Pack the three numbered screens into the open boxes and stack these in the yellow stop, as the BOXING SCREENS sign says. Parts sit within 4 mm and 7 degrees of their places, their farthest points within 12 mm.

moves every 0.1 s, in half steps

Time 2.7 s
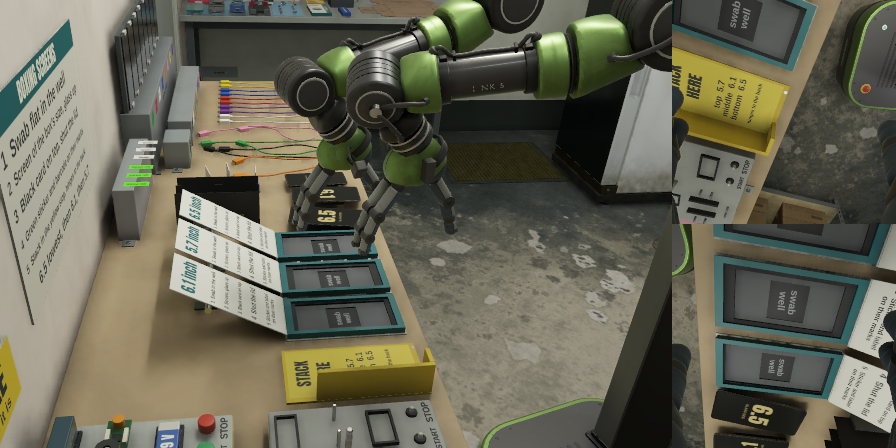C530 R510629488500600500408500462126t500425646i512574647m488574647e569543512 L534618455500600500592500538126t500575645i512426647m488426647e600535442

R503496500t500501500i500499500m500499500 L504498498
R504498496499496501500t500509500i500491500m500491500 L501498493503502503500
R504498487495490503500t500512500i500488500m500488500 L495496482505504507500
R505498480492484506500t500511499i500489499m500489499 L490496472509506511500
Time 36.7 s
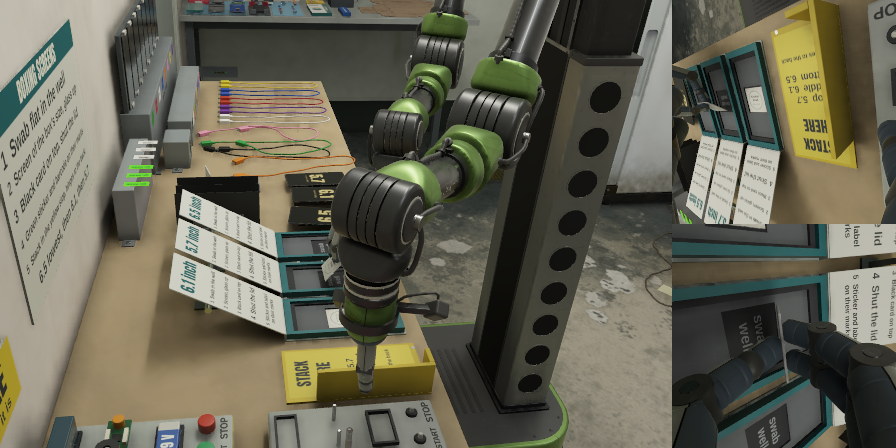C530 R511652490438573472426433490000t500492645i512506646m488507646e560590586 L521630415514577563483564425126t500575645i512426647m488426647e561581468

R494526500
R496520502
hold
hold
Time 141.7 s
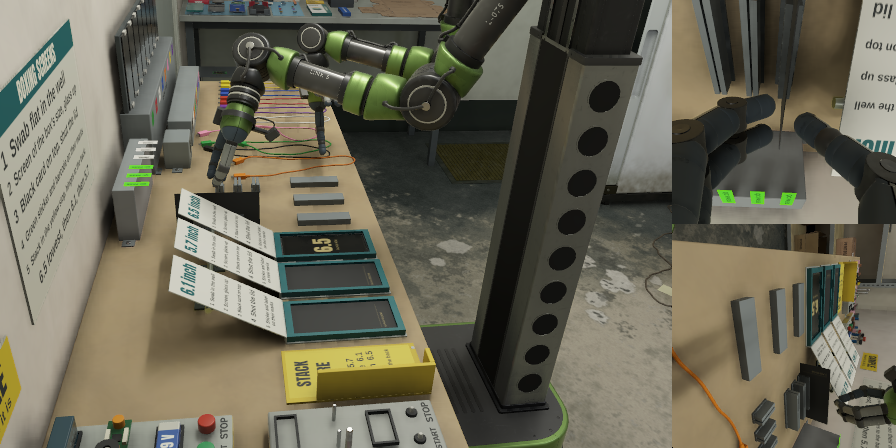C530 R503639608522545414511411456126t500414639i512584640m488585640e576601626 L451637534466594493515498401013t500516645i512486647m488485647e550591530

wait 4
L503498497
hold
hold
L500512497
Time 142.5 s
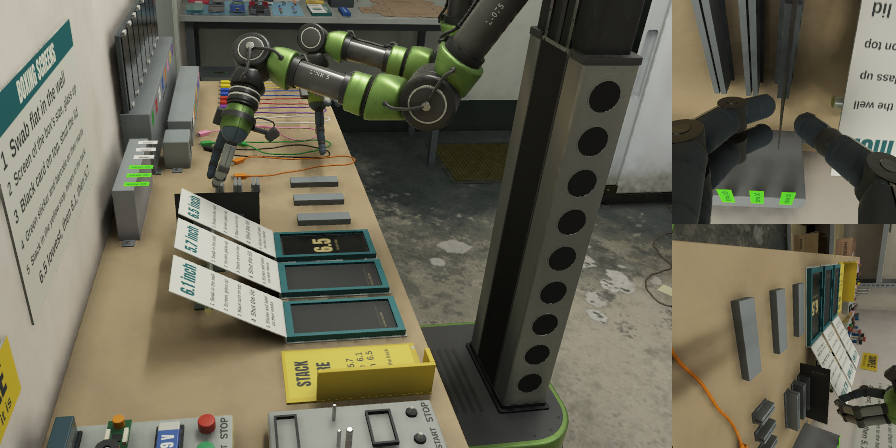C530 R503639608522545414511411456126t500414639i512584640m488585640e576601626 L451637533466594493515498401013t500516645i512486647m488485647e550591530

L500526497
L500538497499500499500
L501542499
L501538499
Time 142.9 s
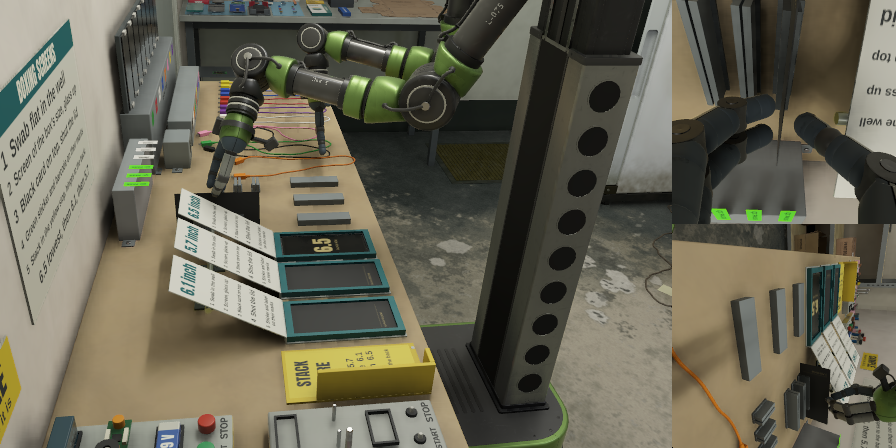C530 R503639608522545414511411456126t500414639i512584640m488585640e576601626 L450642533467594492515497401013t500516645i512486647m488485647e549591530

L503532497
L503522497
L503514497
L503508500
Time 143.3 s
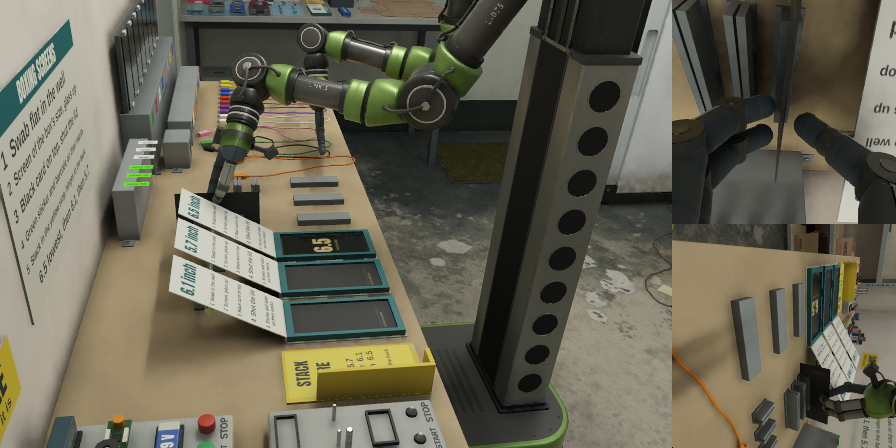C530 R503639608522545414511411456126t500414639i512584640m488585640e576601626 L451646533467594492515497401013t500516645i512486647m488485647e549591530

hold
hold
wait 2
Lt500495500i500505500m500506500
hold
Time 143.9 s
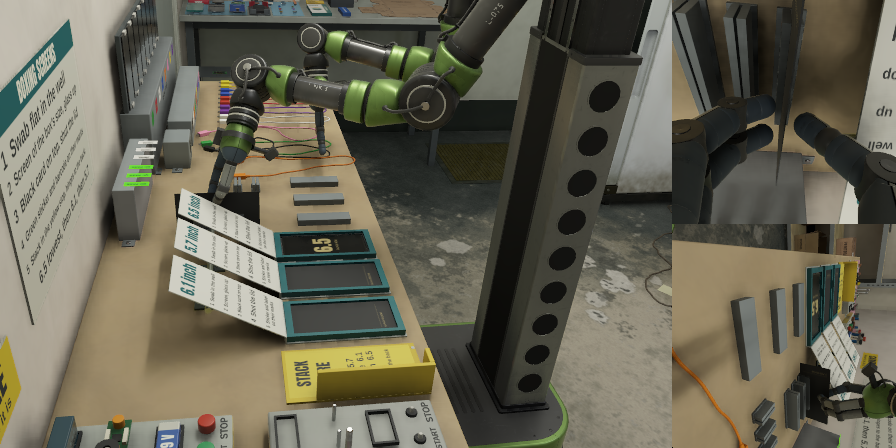C530 R503639608522545414511411456126t500414639i512584640m488585640e576601626 L451647533467594492515497401011t500515646i512487647m488487647e549591530

Lt500495500i500505500m500506500
Lt500495500i500506500m500506500
Lt500495500i500506500m500505500
Lt500499499i500501499m500502499
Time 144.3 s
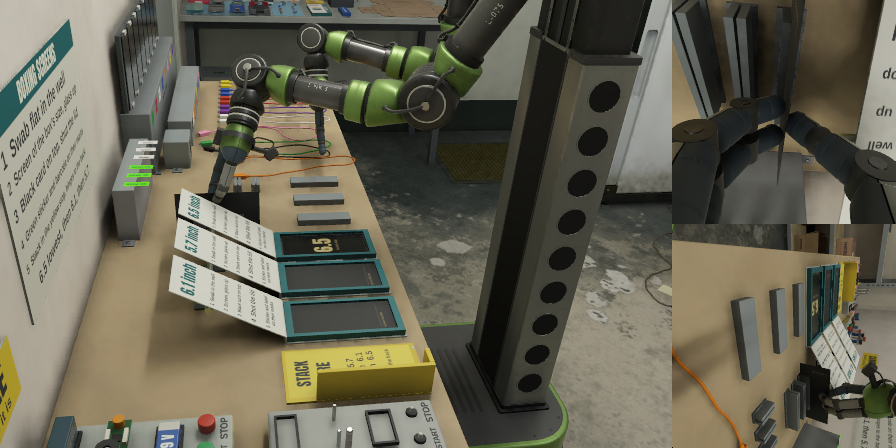C530 R503639608522545414511411456126t500414639i512584640m488585640e576601626 L451647533467594492515497401000t500509646i512493647m488493648e549591530

Lt500496498i500502498m500504498
Lt500493496i500505497m500506496
Lt500492497i500506498m500507497
hold
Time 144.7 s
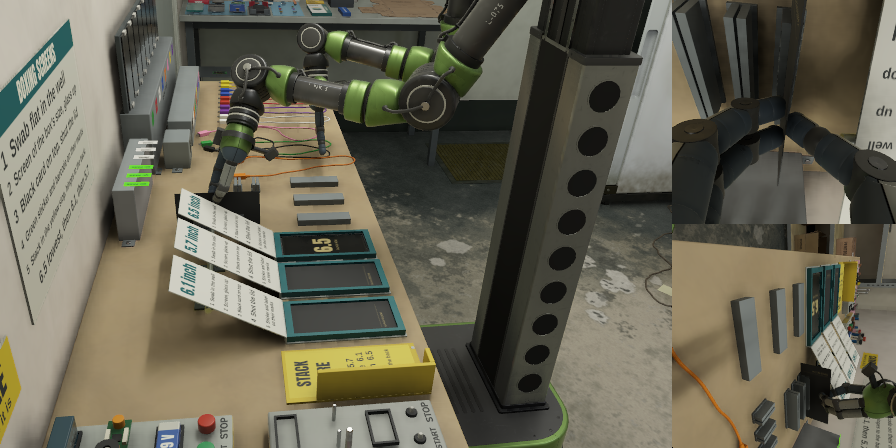C530 R503639608522545414511411456126t500414639i512584640m488585640e576601626 L451647533467594492515497401000t500508645i512494646m488494646e549591530

L504492498t500493497
L504482498
L511470499501500501500
L524462500503500500500
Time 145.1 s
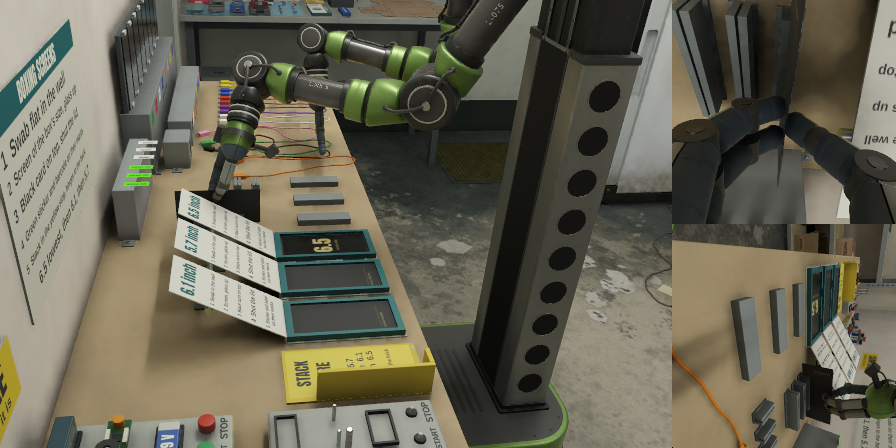C530 R503639608522545414511411456126t500414639i512584640m488585640e576601626 L451645533467594492515497401000t500508645i512494646m488494647e550591530

L550464502507502501500
L581472503511502502500
L611484502517502502500
L632492503520502502500
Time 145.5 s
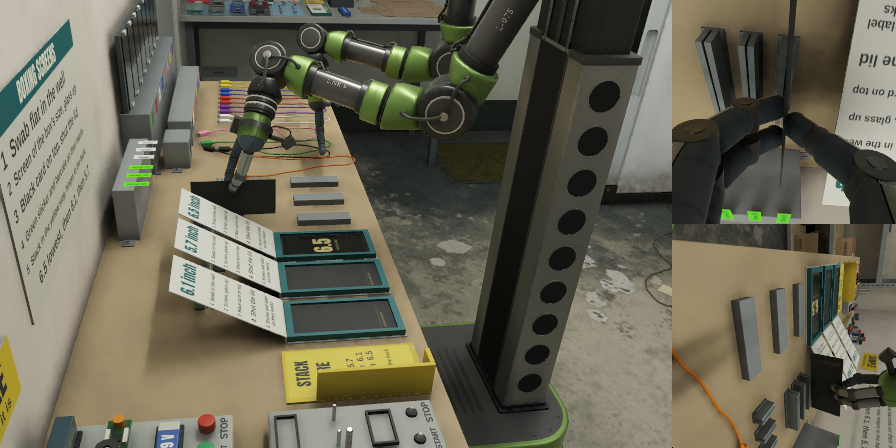C530 R503639608522545414511411456126t500414639i512584640m488585640e576601626 L461640534466594498514503401000t500507645i512494646m488494647e560595527

L639498501521502503500
L637500497524504503500
L624504487527502503500
L605504476533502505500
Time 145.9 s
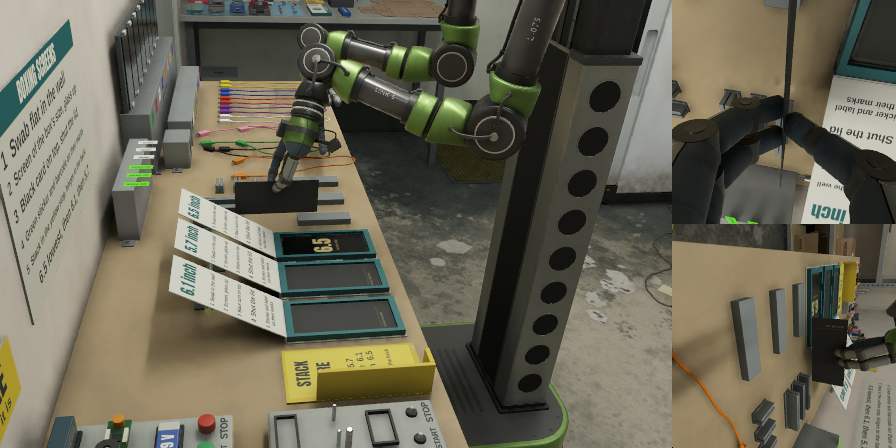C530 R503639608522545414511411456126t500414639i512584640m488585640e576601626 L482640534464593510512515402000t500507645i512494646m488494647e581600520

L584508463537502506500
L564510450543502509500
L552512442546502509500
L545512438549502509500
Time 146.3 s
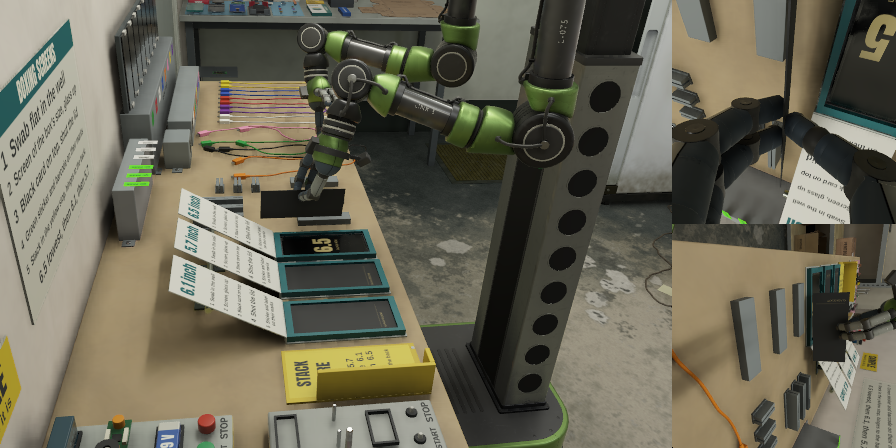C530 R503639608522545414511411456126t500414639i512584640m488585640e576601626 L494641528460587530510537408000t500507645i512494646m488494647e599601517

L542512438549500509500
L540512437549500511500
L539512438547500510500
L538512440546500512500
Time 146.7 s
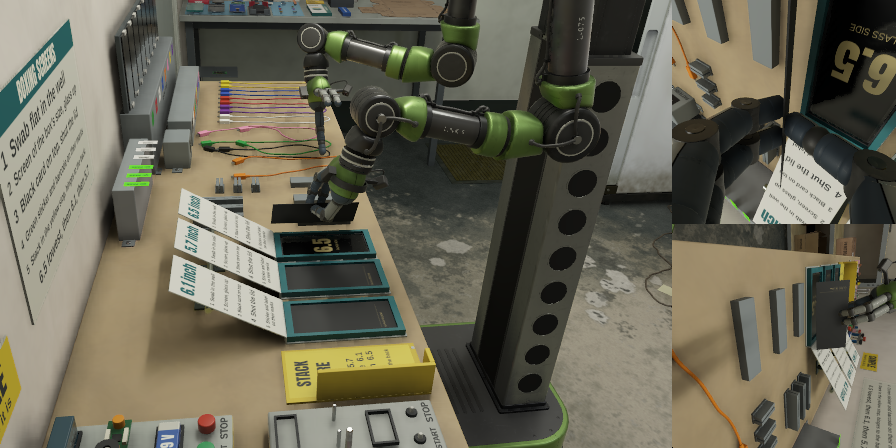C530 R503639608522545414511411456126t500414639i512584640m488585640e576601626 L500643519456573552507561421000t500507645i512494646m488494647e608599521

L533510449540500509500
L526506459530500508500
L518504473519500506500
hold
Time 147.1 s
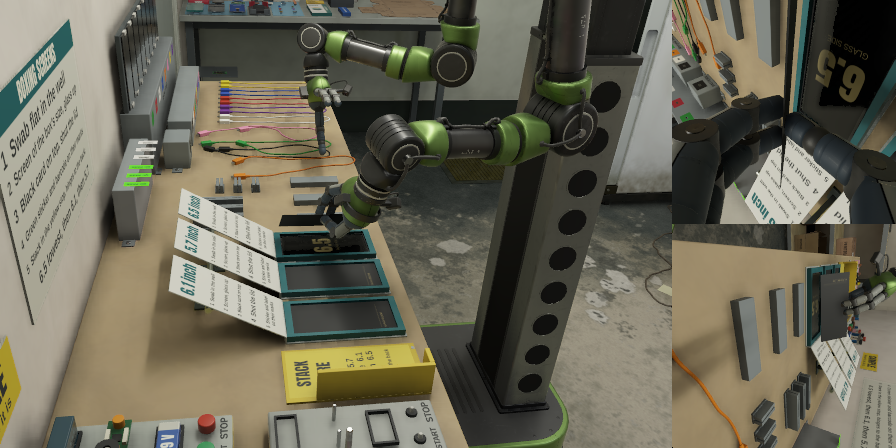C530 R503639608522545414511411456126t500414639i512584640m488585640e576601626 L505644512453560565503575434000t500507645i512494646m488494647e607599526

hold
hold
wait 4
L501500501501500499500
hold
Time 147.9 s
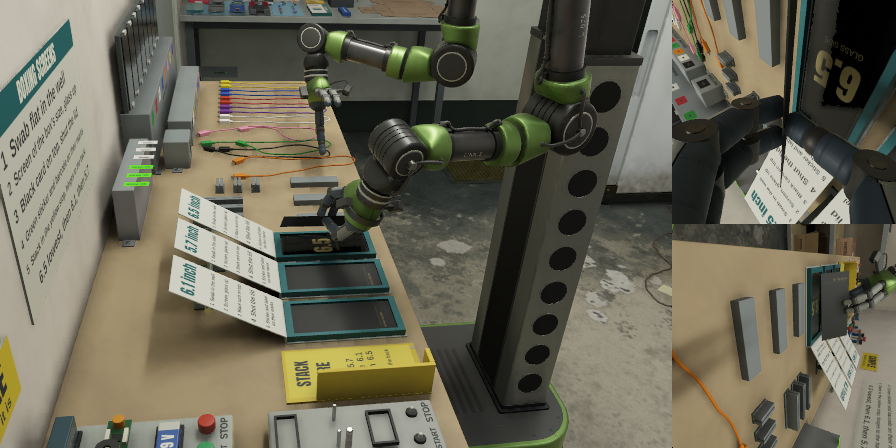C530 R503639608522545414511411456126t500414639i512584640m488585640e576601626 L505645512453558566503576435000t500507645i512494646m488494647e607599527

hold
hold
L500504500500502503500
L500508500500504506500
L501516499
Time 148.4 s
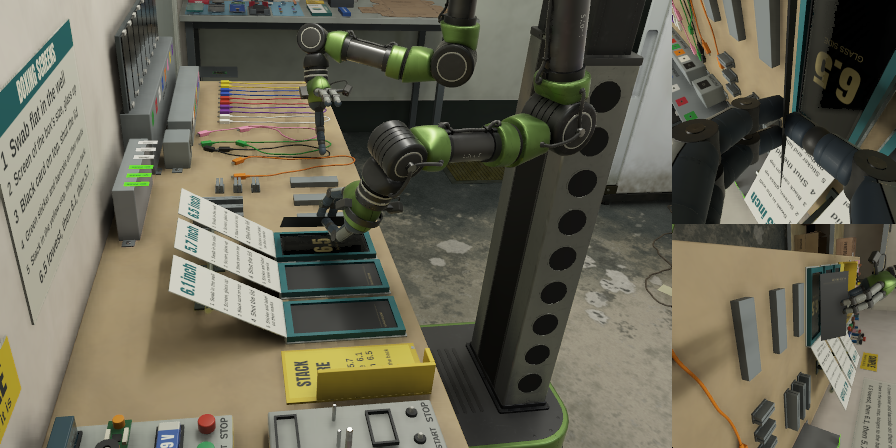C530 R503639608522545414511411456126t500414639i512584640m488585640e576601626 L505645512453558567502576435000t500507645i512494646m488494647e607599527

L501522499
L503524500
L503520500
L504512501
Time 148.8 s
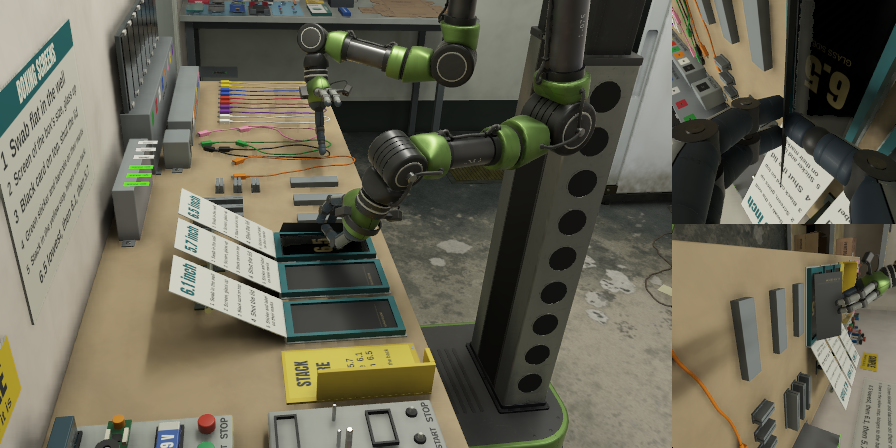C530 R503639608522545414511411456126t500414639i512584640m488585640e576601626 L505649512453557567500576436000t500507645i512494646m488494647e607599527

L506506503
L507502504
L507502504500500497500
L504502504501500496500
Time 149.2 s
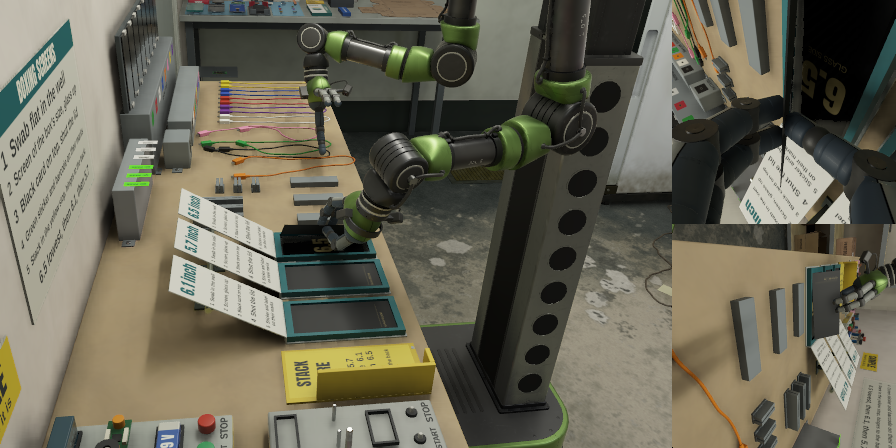C530 R503639608522545414511411456126t500414639i512584640m488585640e576601626 L506650512453557567501576435000t500507645i512494646m488494647e608599527

L502502504501500493500
L497504506501500493500i500506497
L498504509501502493500
L496502510
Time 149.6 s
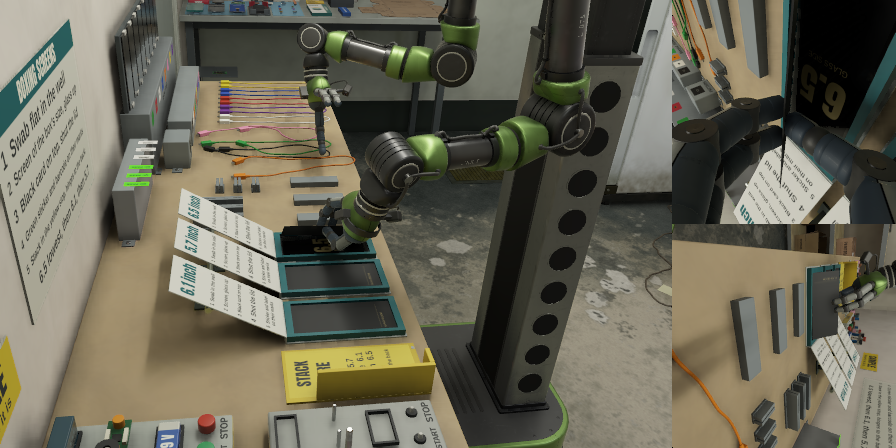C530 R503639608522545414511411456126t500414639i512584640m488585640e576601626 L505650513455558567504577436000t500507645i512494646m488494647e606599526

L499500510
L500500508
hold
hold
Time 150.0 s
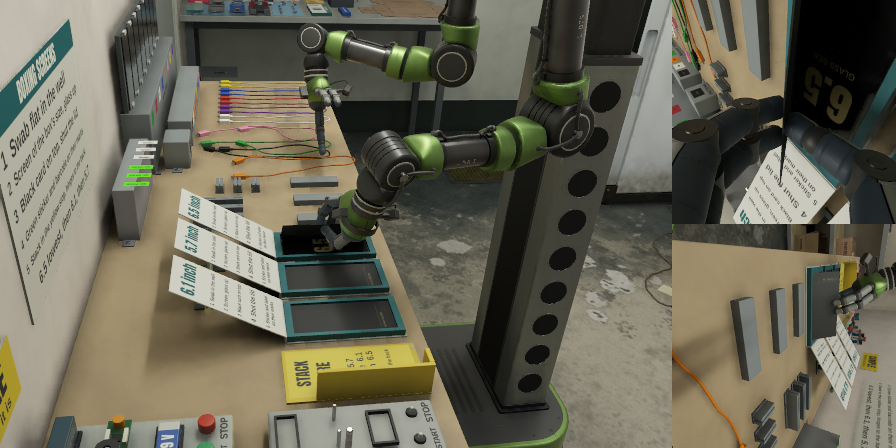C530 R503639608522545414511411456126t500414639i512584640m488585640e576601626 L505650514456559568504577436000t500507645i512494646m488494647e606599525

hold
Lt500495498i500504498m500505498
Lt500498499i500502499m500502499
Lt500501500i500499500m500499500
Lt500502500i500498500m500498500
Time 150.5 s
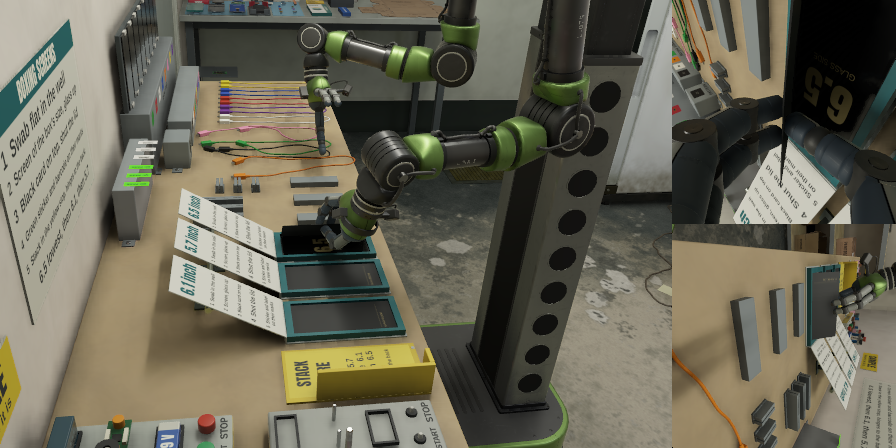C530 R503639608522545414511411456126t500414639i512584640m488585640e576601626 L505651514456559568504577436000t500509645i512493646m488493647e606599525

Lt500503500i500497500m500497500
Lt500504500i500496500m500496500
Lt500505500i500495500m500493500
Li500496500
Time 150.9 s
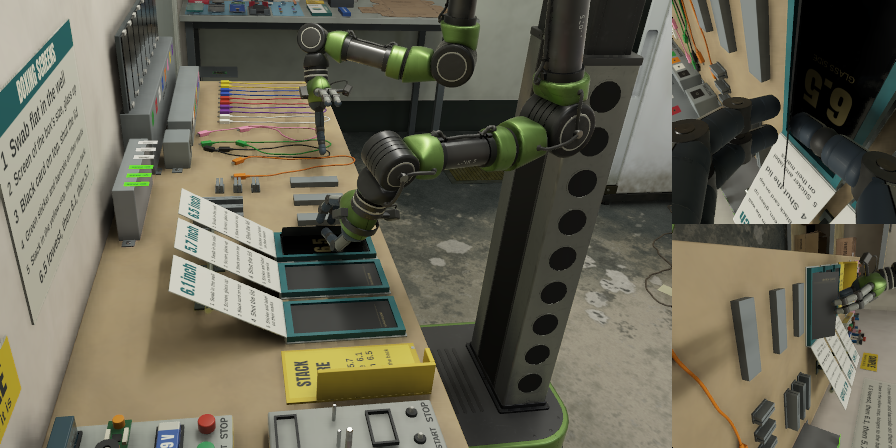C530 R503639608522545414511411456126t500414639i512584640m488585640e576601626 L505651514456559568504577436008t500513645i512488646m488488647e606599525

Li500497500
Lm500499500
Lt500501501
hold
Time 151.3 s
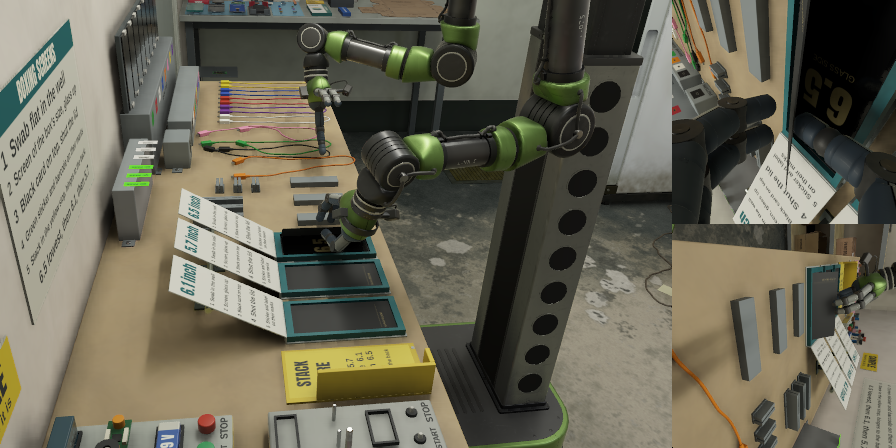C530 R503639608522545414511411456126t500414639i512584640m488585640e576601626 L505651514456559568504577436012t500515645i512486646m488486647e606599525

hold
hold
L501498496t500508500i500491501m500492500
L502498491t500513500i500486501m500486500
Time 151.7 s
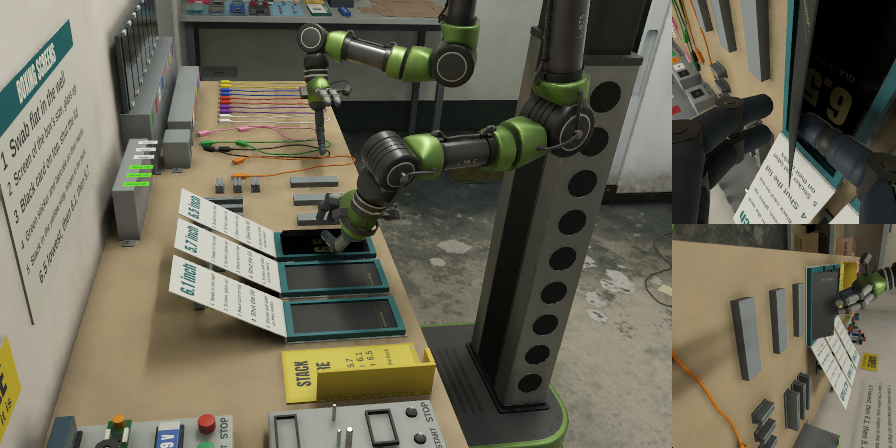C530 R503639608522545414511411456126t500414639i512584640m488585640e576601626 L505651514456559568504577436016t500517646i512484647m488484647e606599525

L503498484i500488500m500488500
L506500476
L507500471
L507498468
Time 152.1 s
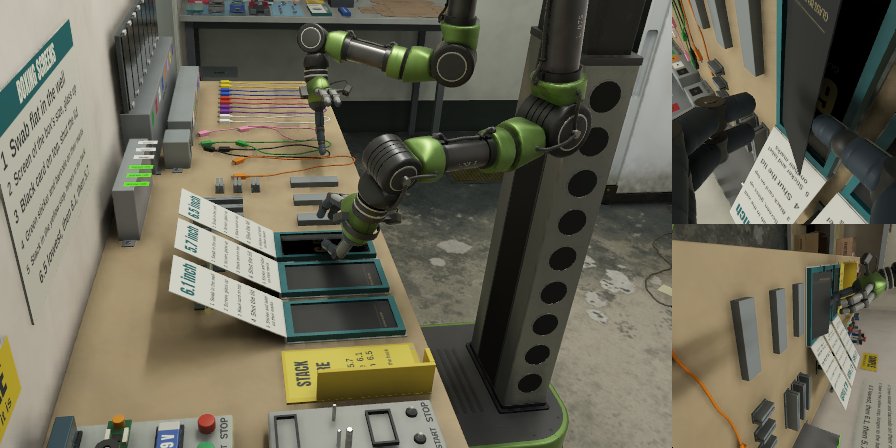C530 R503639608522545414511411456126t500414639i512584640m488585640e576601626 L505651510456559568504577436039t500528646i512472647m488472647e605599526

L507492468
L504482471
L499466477496504499500
L491452486490508499500
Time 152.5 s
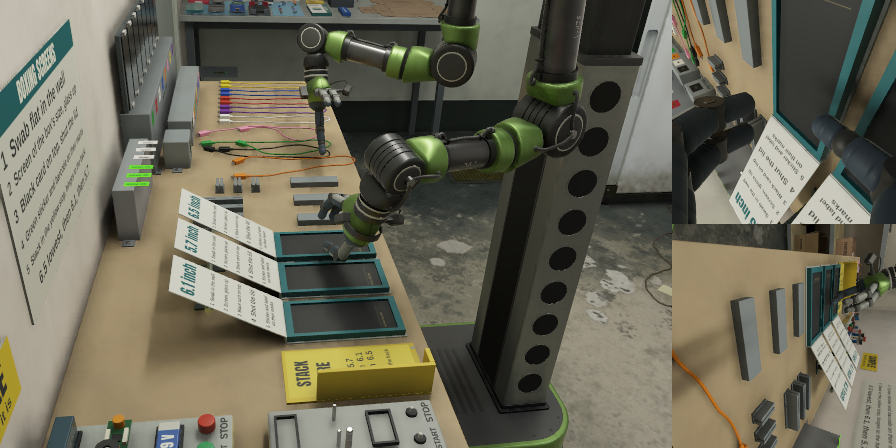C530 R503639608522545414511411456126t500414639i512584640m488585640e576601626 L506648506457559568504576435039t500529646i512472647m488472647e603600526

L479452497480518498500
L466458505473528497500
L459466509467534498500
L454470510466538496500
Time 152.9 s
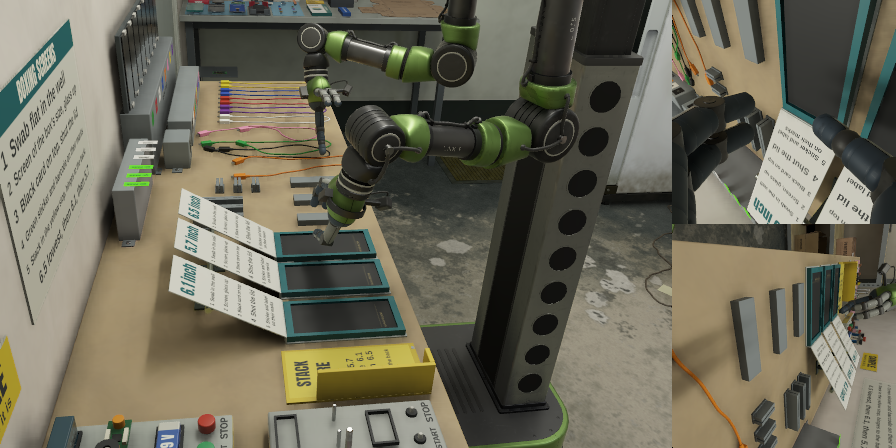C530 R503639608522545414511411456126t500414639i512584640m488585640e576601626 L501641506467570564495566425039t500529646i512472647m488472647e598601522

L454472512464538498500
L454472512464538498500
L455474514464538498500
L455472514464538498500
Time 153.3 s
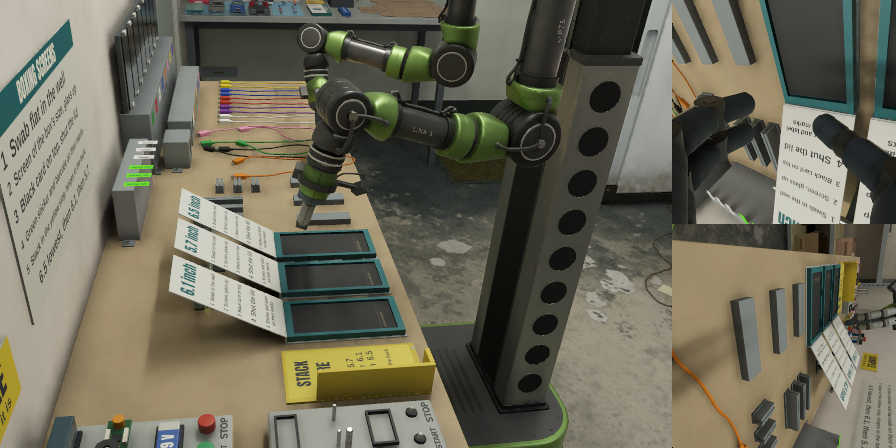C530 R503639608522545414511411456126t500414639i512584640m488585640e576601626 L493638508482582554479551416039t500529646i512472647m488472647e589601517

L453474514463538496500
L453472514463538496500
L453472514464538498500
L455472514464538498500
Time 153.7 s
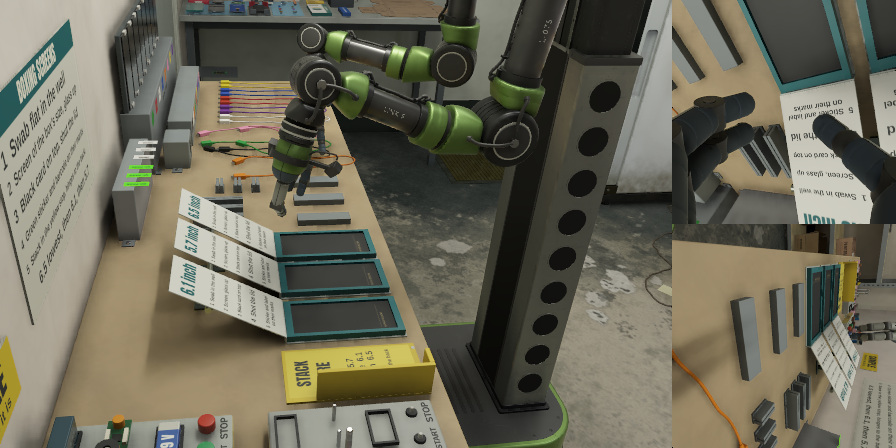C530 R503639608522545414511411456126t500414639i512584640m488585640e576601626 L486634509494592539462534414039t500529646i512472647m488472647e579600516

L455474514466538496500
L455474514466538496500
L453474514466536496500
L447476514469534496500
